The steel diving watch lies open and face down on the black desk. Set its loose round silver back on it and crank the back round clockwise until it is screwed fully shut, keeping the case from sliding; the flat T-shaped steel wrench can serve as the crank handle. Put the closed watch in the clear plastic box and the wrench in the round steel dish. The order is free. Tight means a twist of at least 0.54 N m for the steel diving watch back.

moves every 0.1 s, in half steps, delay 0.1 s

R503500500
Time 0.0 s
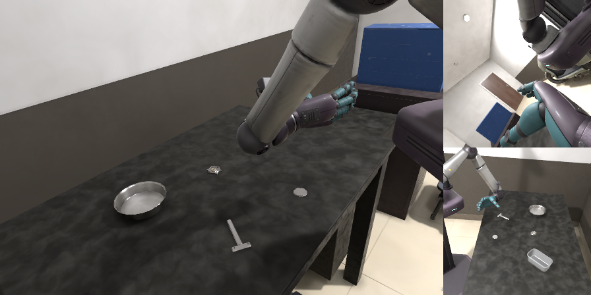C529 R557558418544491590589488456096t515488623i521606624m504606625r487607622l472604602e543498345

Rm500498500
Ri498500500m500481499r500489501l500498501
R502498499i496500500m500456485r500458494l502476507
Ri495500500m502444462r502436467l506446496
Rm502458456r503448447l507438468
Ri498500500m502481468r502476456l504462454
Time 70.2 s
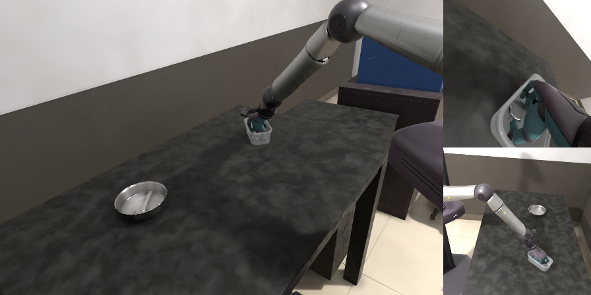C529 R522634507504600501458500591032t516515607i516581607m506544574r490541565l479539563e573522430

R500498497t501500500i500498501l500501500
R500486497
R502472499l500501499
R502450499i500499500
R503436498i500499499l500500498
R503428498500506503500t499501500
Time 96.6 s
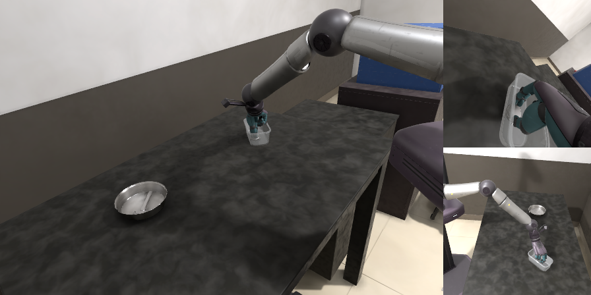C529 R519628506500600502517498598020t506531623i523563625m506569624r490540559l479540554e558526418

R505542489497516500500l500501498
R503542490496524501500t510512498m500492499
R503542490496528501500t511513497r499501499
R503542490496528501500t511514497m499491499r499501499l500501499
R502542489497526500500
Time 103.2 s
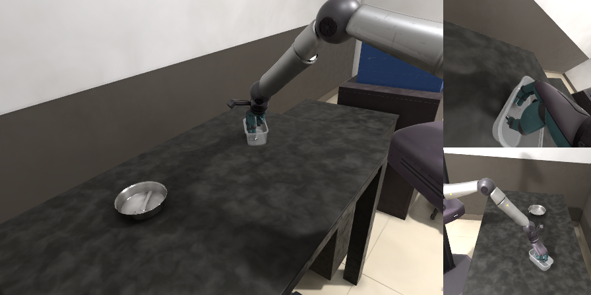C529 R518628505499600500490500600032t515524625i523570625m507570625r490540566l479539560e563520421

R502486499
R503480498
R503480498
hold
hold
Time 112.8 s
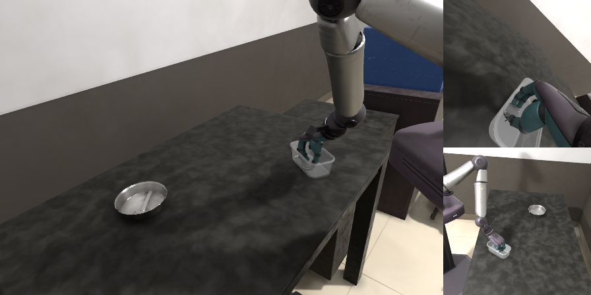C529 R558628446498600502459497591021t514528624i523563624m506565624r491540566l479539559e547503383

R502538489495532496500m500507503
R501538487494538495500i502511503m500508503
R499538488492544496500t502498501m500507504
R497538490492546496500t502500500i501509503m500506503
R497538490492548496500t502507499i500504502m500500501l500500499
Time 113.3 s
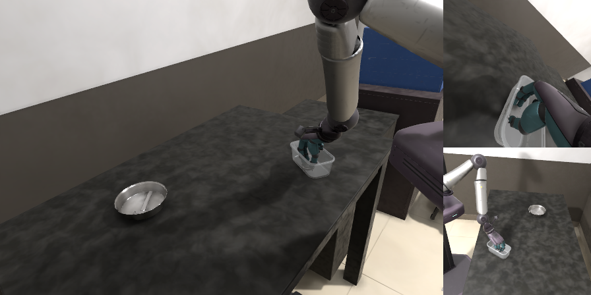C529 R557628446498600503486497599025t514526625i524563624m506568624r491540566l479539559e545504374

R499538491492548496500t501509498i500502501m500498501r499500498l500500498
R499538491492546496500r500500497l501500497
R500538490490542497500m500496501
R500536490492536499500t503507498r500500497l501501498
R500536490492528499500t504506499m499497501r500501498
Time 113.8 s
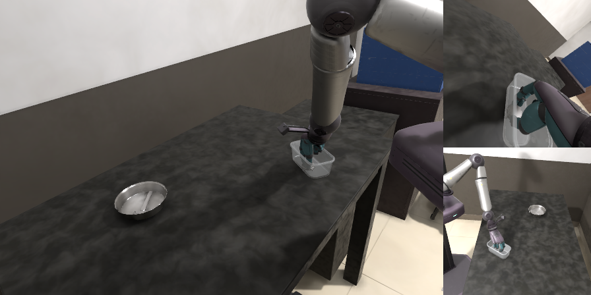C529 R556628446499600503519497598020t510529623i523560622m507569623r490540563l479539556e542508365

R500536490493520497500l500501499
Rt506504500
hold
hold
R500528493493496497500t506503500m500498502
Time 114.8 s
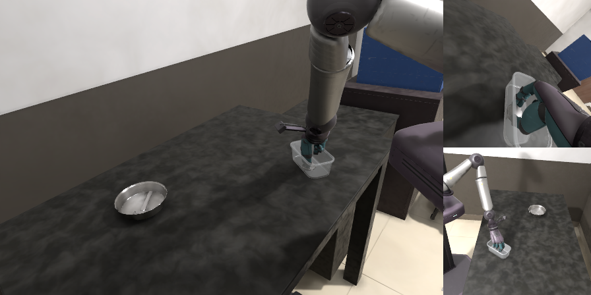C529 R556628445501600501515499599021t514529623i523562623m506567624r490541563l479539558e543506366

R502490499i501509503r500500502
R503490500498492501500t502496501i501508502m500502502r500500502
R506490501498478501500t500499500i500502500m500501500
R510492500500458500500t499501499i500498499m500499499e516476543
R512494499500442500500t499502499m500499499e520476559
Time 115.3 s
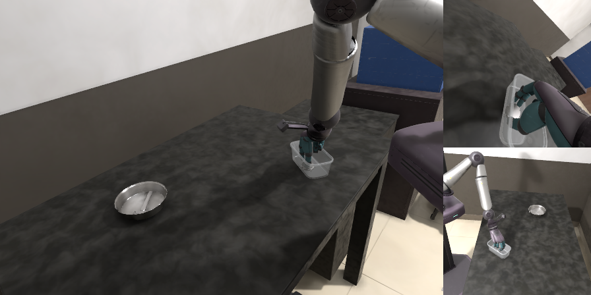C529 R557626445500600500504500600032t516523625i524571626m506569626r490541566l478539560e546501371

R512496499500436500500
R510498497498436501500i500499500
R510496497498440501500
R508496497498458501500
hold
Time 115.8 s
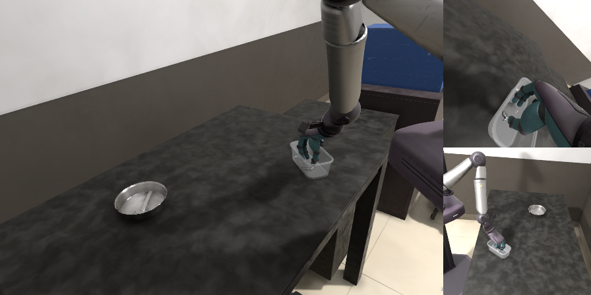C529 R559625445501600500457501590028t515525624i524568625m506568625r490541566l478539560e551497385

hold
hold
R502500499
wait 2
R503500500
R501500502
hold
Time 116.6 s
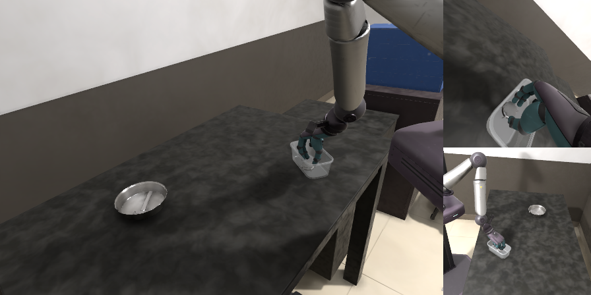C529 R559625445500600499454501589028t515525624i524568625m506568625r490541566l478539560e552497386

R503500500
hold
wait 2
R496504498505504504500
R493508497508508504500
R495512496508508504500
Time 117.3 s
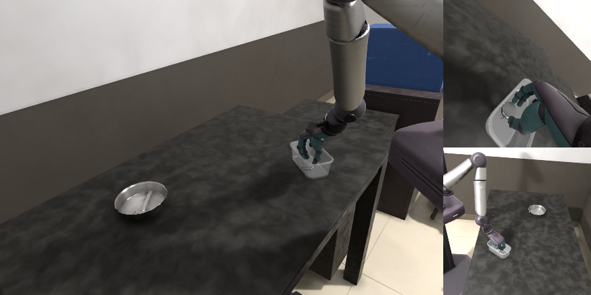C529 R559626446499600501456499590028t515525624i524568625m506568625r490541566l478539560e550499385

R499512498
R502514499
R503518498e485526493
R504520495e484528494
R505526494e483530497
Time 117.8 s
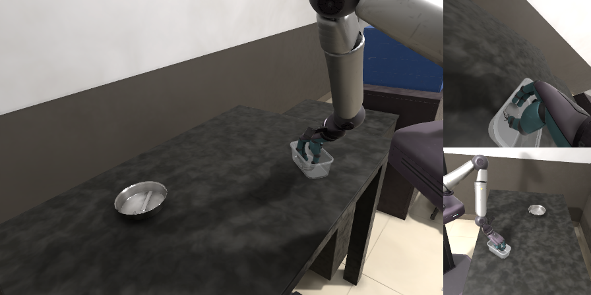C529 R558628446498600504458495591028t515525624i524568625m506567624r490541566l478539560e547503383

R504530492499506498500t500503500i500498500e485528496
R504532492498512497500t500508499i499496499m500499501r500500498l501500498e486528490
R503532490496522498500r500500497e484526482
R502532489496528498500l501500497
R502532489496534498500r500500498
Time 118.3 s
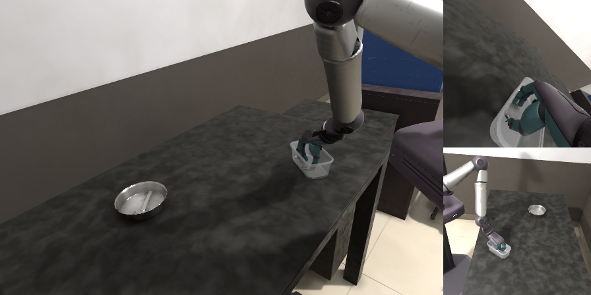C529 R557629446497600506469493595031t512522624i523567625m506568621r490541564l479539558e545505378

R500530490495538496500l500501499
R500530490493540497500
R500530490493540497500
R500530490494540499500i500498500
R500530490494542499500
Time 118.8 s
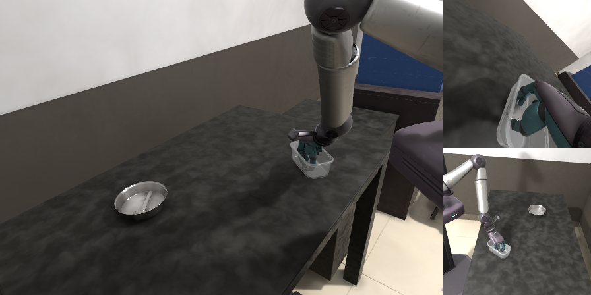C529 R557629445499600507494493600030t506523624i523567625m507569621r490541563l479540556e542507368

R499530491494540499500
R497530492493538500500t511510499i499498500m499496504r500500499
R497530492493532500500t511511499i499497500l500500499
R496530491494528502500t513512498i499497499m499495503r500501498
Rt513514498i500496499l500500498
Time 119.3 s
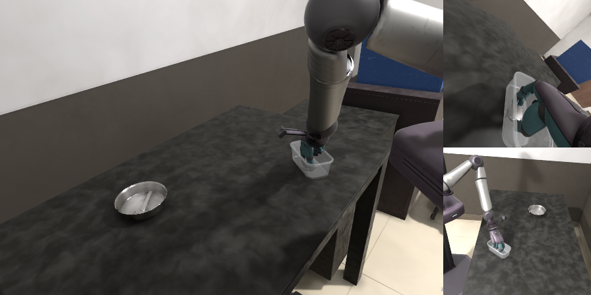C529 R557629445502600506520494598029t502523623i523566625m507569620r490541562l479540556e540513359

R494530492494510502500t513515498m499494503r499501498
Rt514516498i499496499r499501498l500501498
Rt514517498i499496499m499493503
Rt514518498i499495499r500500498
R497528492495500503500t514519497m499492503r500500498l500500499
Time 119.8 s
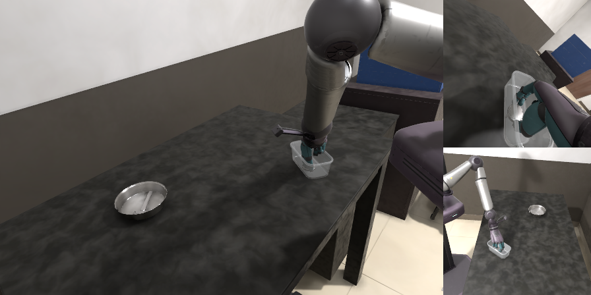C529 R557629445502600506525493597029t501524623i524565625m507570620r490542559l478541553e540514357

R500524493494490502500t514520496i499494498r500501498l500500498
R503520493494478502500
R507516495494468502500t514518497i499496499r500501499
R508514497494464502500t512516497i499497499m499494502l501501499
R510510497494462502500t511513498i500498499m499495502r500500499
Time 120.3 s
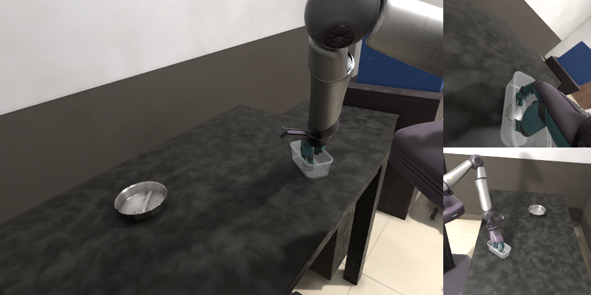C529 R557629445501600506506494600028t508523624i523565625m506568622r490543557l478542551e541509364

R509506499496462501500t508512498i500498499m500497502
R506506498497458502500t506509499i500499500m500499503r500500501l500499501e516480564
R503508500497454502500i500500501m500499502r500499502l500499502
R497510500497452502500t502507499r500499503l501499503
R496510501498454501500
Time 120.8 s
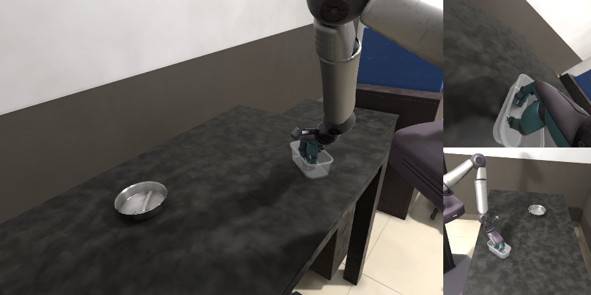C529 R558628445499600505477495597026t515525624i523565625m506566623r490542558l478541553e546503377

R494510499497466500500
hold
hold
R500510497r500500499l500500499
Rt500505499i500501500m500501501
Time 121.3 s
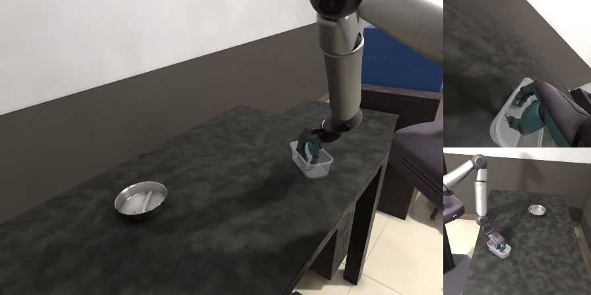C529 R557628446499600504463495593026t515524624i523565625m506566623r490542559l478541553e547502382

Rt500503499
R500508497t500501500r500500501l500500501
R500504497t500499500m500501500r500500501
R500502497t500498500i500502500m500502500
R502500499
R502494499
R502488499i500502501m500502501
R502484499m500499500
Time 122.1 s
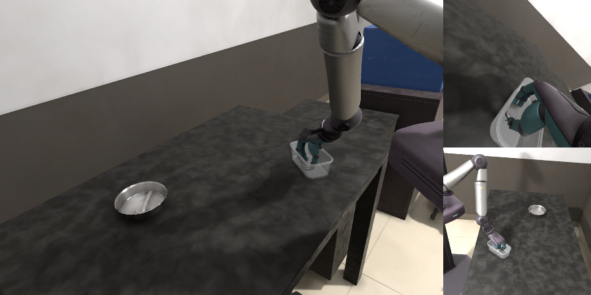C529 R557628446499600504463496593030t515523624i523566625m506568623r490542560l478541554e548501382

R502482499m500499500
Ri500502500m500500501r500499502l501500501
Ri500503500m500502501r500500502l501499503
Rm500503502r500500502l500499504
Rr500500502l500498503
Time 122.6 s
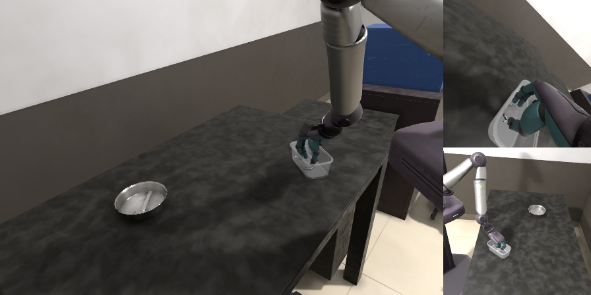C529 R557625446499600503463496593032t515523624i523570625m506569624r490541561l479540556e549498382

Rr500500502l500500502
Rt500501500r500499504l501500502
R504500499t501509499i500496499m500496499r500499502l501500501
R506502501497502500500t500503500i500497500m501497500r500499502l500500501
R506504501t501510498i500494499m500495498r500500499l500500499
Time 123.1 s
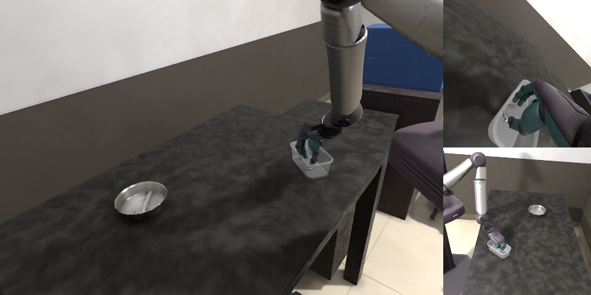C529 R558625446499600503463497593025t515528624i523568625m506568625r490540565l479539559e550498383

R504506499t500498501i500500501m500500501r500500501l500500501
R503508498t500508498i500497499m500496499r500500499l500500499
R502512499t499496501i500502500m500502501r500500501l500500501
R502514499
R503518498
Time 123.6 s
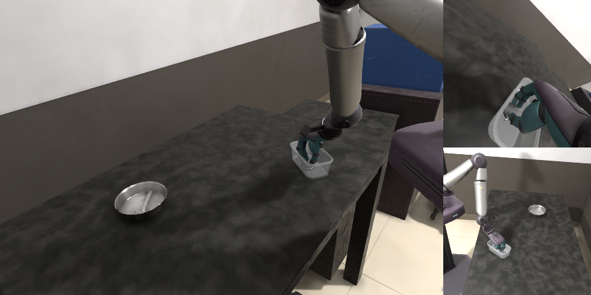C529 R558628446499600502464497593023t515529624i523567625m506566624r490540566l478539560e549500384

R504520495t500497501
R505526494t500497501
R505530494499502498500t500496501m500503502
R505534494499508498500t500500501m500501501l500500499e479538491
R504536492499514498500t501505500i500498500m500499501r500500498l501500498e477540485
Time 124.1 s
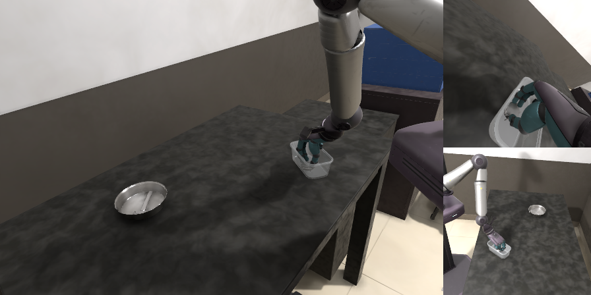C529 R558628446499600503466497594023t514529623i523568625m506567623r490540566l478539560e548501383

R504538492497518500500t502511498i500495499m500496500r500500497l501500497e476540480
R504538495497522500500t503516496i499492498m500492499e478540479
R504538495497522500500r500500497l501500497e478538479
Rr500500497e480536489
R505536497499508498500t505512497i499493499m500497500l500500498
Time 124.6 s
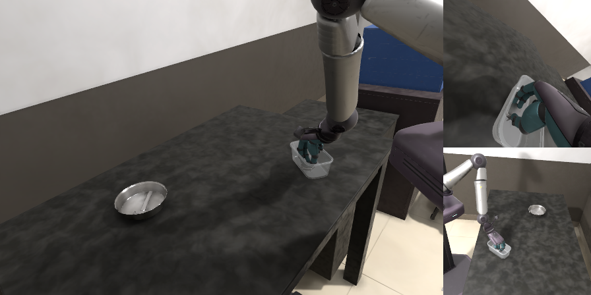C529 R558628445498600503479497598017t511533622i524568624m506561622r490540562l479539556e546502379

Rt505508498i499494499m500501501r500500497l500500498
Rt505506500i499495500m500502502l500500498
Rt505503500i499497500m500503502r500501497l500501498
Rt505502501m500504502l500501498
R506528498498496497500t505501501i499498500
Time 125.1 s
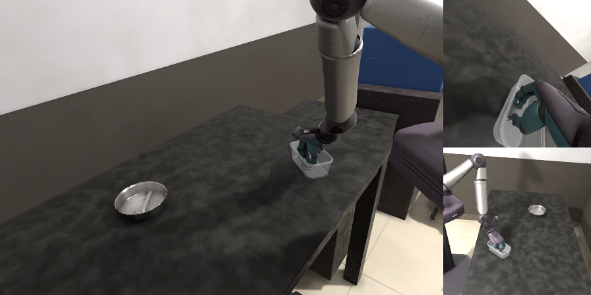C529 R557628445498600504481496598017t511533622i524568624m506561622r490541558l479540553e546503378

R504520499498494497500t505500501i500499500m500505502r499501499l500501499
R506512501498494497500t505499501l500501500
R504504502499494498500r499501501
R504498502497492500500l500500501
R504490502498490501500t503501501
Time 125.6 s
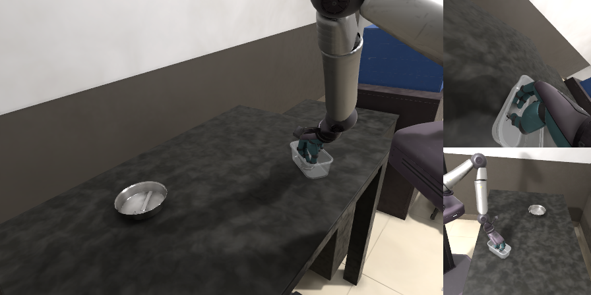C529 R558628446499600503476497597018t513532622i524568624m506564623r490542558l478541552e547501380

R501488502500486500500i499498500m500502501
R501488502500482500500t501501500
R501488502500480500500t500493501i500501501m500502501r501498508l501498507
R502490499500480500500
R502494499500486500500
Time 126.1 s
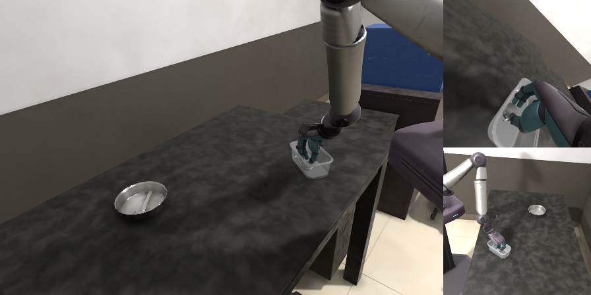C529 R558626446499600502464498593024t515528624i524567625m506567625r490540564l479539558e550498384

hold
hold
hold
Rt508499501
Rt514498500
Rt512499500
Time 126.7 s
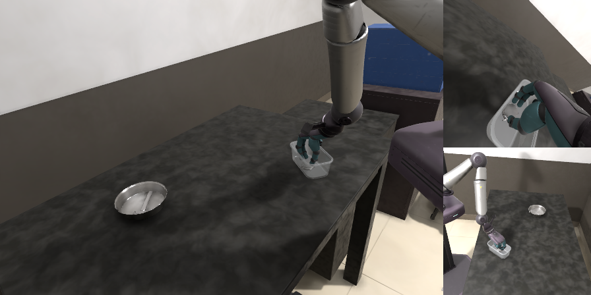C529 R558625446499600502461498592028t522525625i524568625m506567625r490540566l479539560e551497385

hold
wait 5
R503502500
R502508503501498502500
R502512503
R501514502
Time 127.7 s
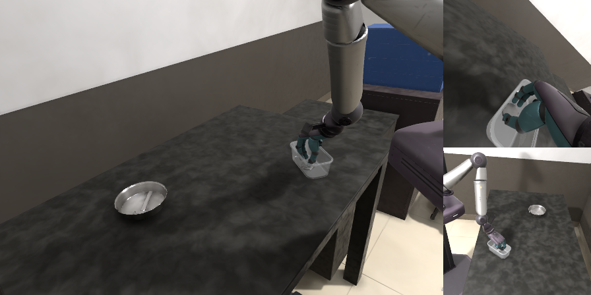C529 R558626446499600502460498592028t528525624i524568625m506567625r490540566l479539560e550499386

R502516499
R502518499
R503520498
R504524495t503500500m500501501
R504528495499504498500t506500500
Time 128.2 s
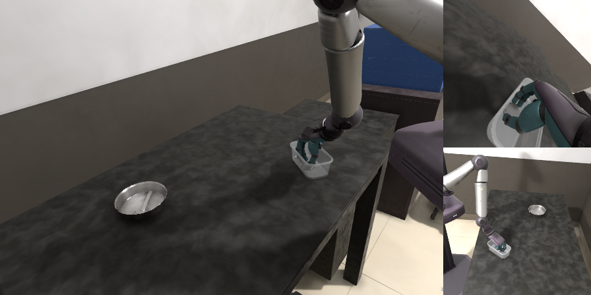C529 R558628447498600503460497592028t528524624i524568625m506567624r490540566l479539560e549501387

R504532495499508498500t509499500
R501534494499516498500t511499499
R500536493499524498500t514499499
R502530489499530498500t499501500
R502528486497532500500t495502500
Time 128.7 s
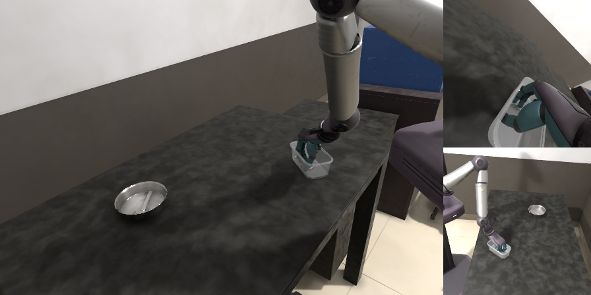C529 R557630447498600503472496596027t535523624i524568625m506562620r491540566l479539560e547503383

R502526489497536500500t492502501
R502528489497536500500t492503501
R502528489497536500500t493503500
R503528490497536500500t497503500
R503528490497536500500t502503499
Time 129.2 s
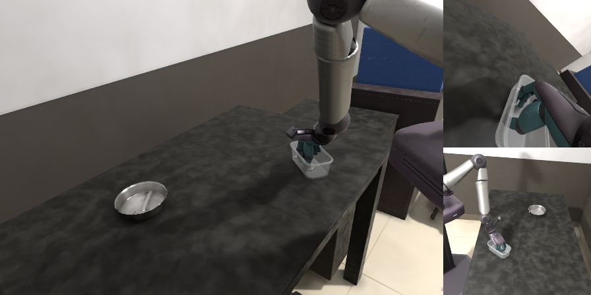C529 R556630447499600503496497600031t524520625i524568625m506564620r491540566l480539560e544505374

R503528490497532500500
R503528490497522500500
Rt513504498
R504528492t520504498
hold
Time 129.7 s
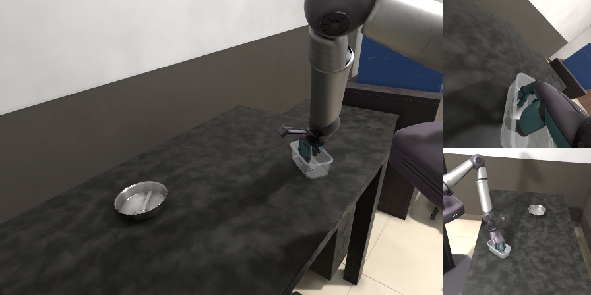C529 R556630447500600504509496600032t521519625i524568625m506565620r491540566l480539560e542508368

hold
R503522493497502502500t510503499m500502504
R504516495498498504500t504500500m500500502l499500500
R504510495498496504500t499498500i500501500m500501500l499500500
R507504495498496501500l500500501
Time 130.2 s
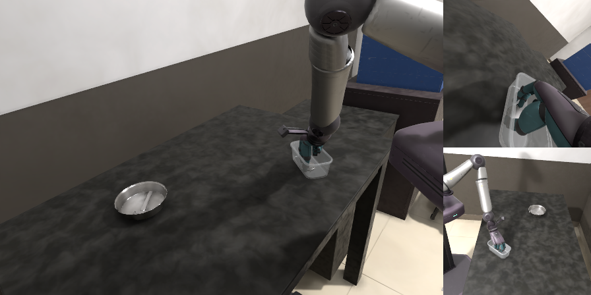C529 R556630446500600503507497600031t523520625i524568625m506565620r491540566l480539559e543507369

R508498497498494501500l500500501
R508490497498492501500i500501500
R509486499500488503500t501498500
R508486497500482503500e513478522
R508486497500480503500t498501500i500503500m500501502e515478524
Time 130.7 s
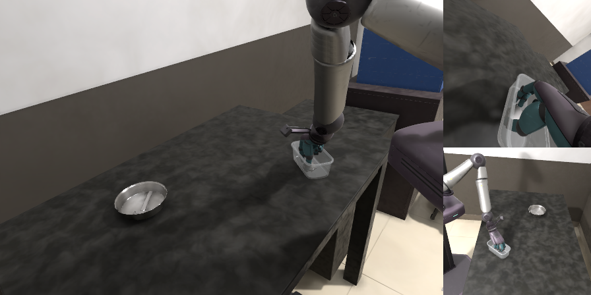C529 R557628446500600503500497600034t523519625i524569625m506566620r491540567l480539559e545503373

R507488495498478501500t495502500m500503504l500501500e516478526
R507488495500478500500t494502500m500504504e517478527
R505488497500478500500t495502500m500504503e516480526
R505492497500484500500m500503501
hold
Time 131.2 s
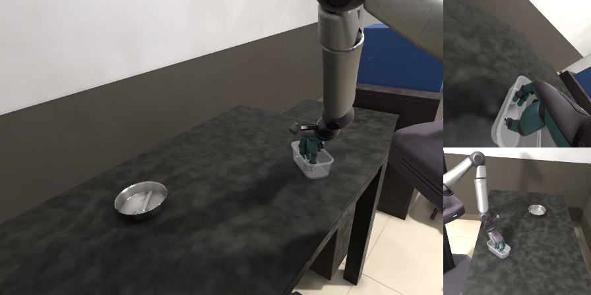C529 R558626445500600502484498599036t516521625i524572625m506571625r491540566l480539559e548498378

hold
hold
Rt507503500i497505500m498495500
Rt513502500
hold
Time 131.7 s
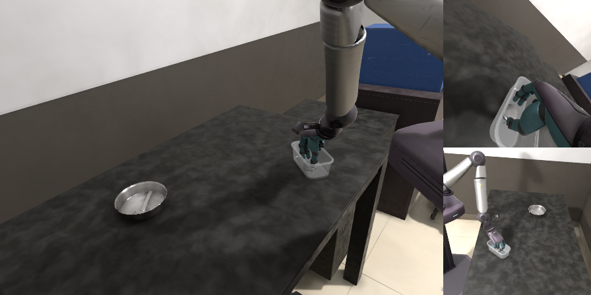C529 R559625445499600502482498598034t522523625i522576625m505568625r491540566l480539559e549498379

hold
Ri500501500
hold
hold
hold
hold
Rt500503500m500498501
hold
Rm500498500
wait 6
R506504501497502500500
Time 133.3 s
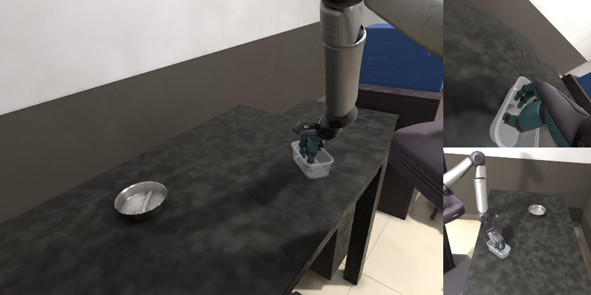C529 R559625445499600502482498598030t529526625i521578625m504565625r491540566l480539559e549498379

R507510503494504499500
R507514503494504499500
R504516499
R503516498
R502516496
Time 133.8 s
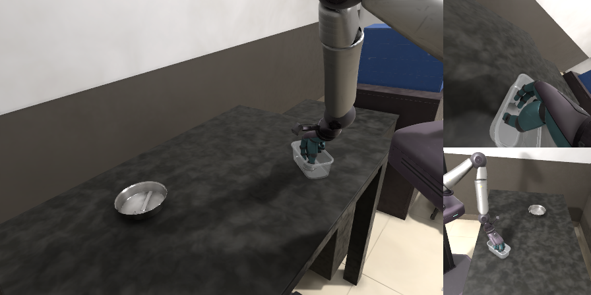C529 R559628446500600499484501599031t529525625i521578625m504564624r491540566l480539559e549499382

R502520496t499501499
R502524496t498501499m499501502
R502528496t497502498m499502503
R503532493t498503499
Rt501505500
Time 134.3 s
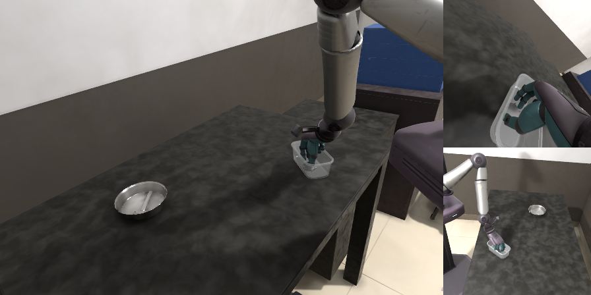C529 R559629446500600501484499599031t528524623i521578625m504563624r491540566l479539559e547501380

Rt503506500
Rt503506500m500503504
Rt503506500m501504504
Rt502506500
Rt503510499m500492501
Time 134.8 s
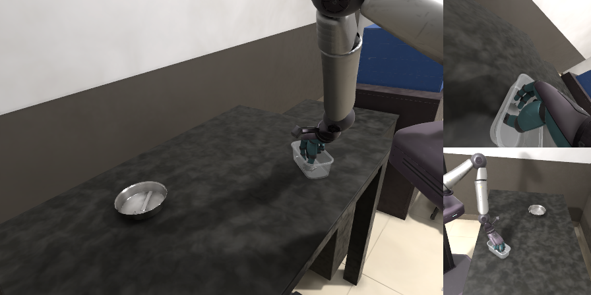C529 R559629446501600502484498599030t534525625i521578625m504563624r491540566l479539559e547502379

Rt499519498m500491501
Rt495526495m500490501
Rt491530493m500490500l500500501
Rt487533490
R501532494t484530491m501490500
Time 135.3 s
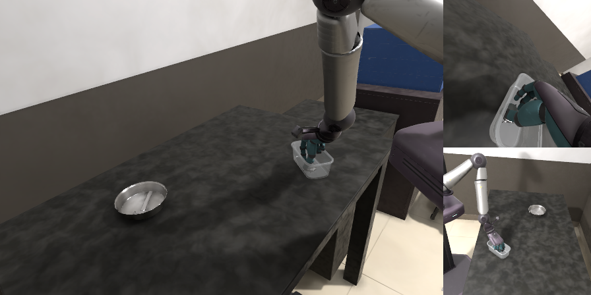C529 R560628446501600501484499599016t539537623i521578625m502558624r491540566l479539560e547501380

Rt482522493m503490500
Rt479515496
Rt476509497
Rt473504498
Rt470503498m502490500
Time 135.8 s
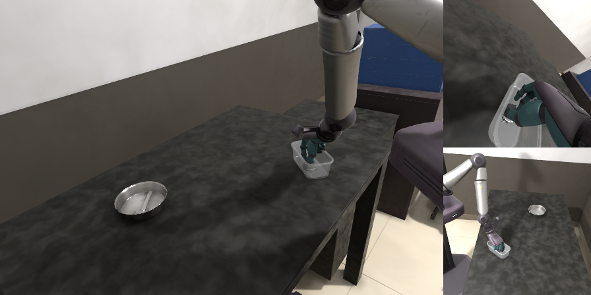C529 R560628446500600501485499599021t539531623i521578625m504556624r491540566l479539559e548501381

Rt470508497m502491500
Rt473518495m502493501
Rt477527493m501495501
Rm499497502
R505532489t480528493m498499502
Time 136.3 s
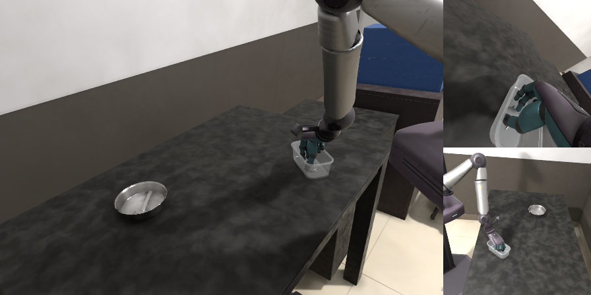C529 R559628446499600500484500599028t532524624i521578625m505556625r491540566l479539560e548500381

R506526491t481527494m497499503
R507518493t484525494m497500503
R508508497t487524494m499499503
R507500500t492523494m502497502
R506490501t497521494m504493500
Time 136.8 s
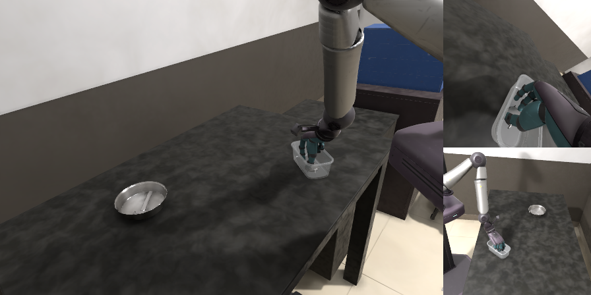C529 R559627445500600500484500599025t526529625i521578625m501561628r491540566l479539560e549499380

R504478502t501520494m504489497
R503466500t504517495m503486495
R502452499t503513496
R504440495500498503500t500510497m502486495
R504434488500496503500t498509497m502490496
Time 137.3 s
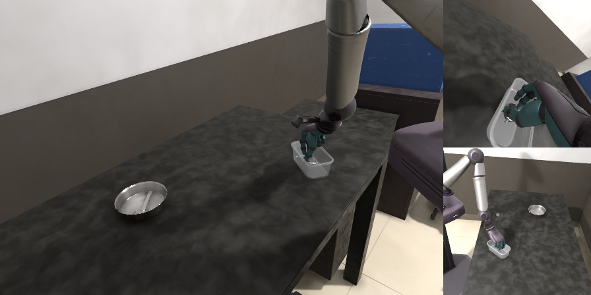C529 R559619445500600499483501599017t535538623i521578625m504562630r491540566l479539560e554490379

R508444467499490506500
R511462446500484507500
R511482433499482508500e518474477
R511492433499482508500e508486480
R510498441500486507500e503494483
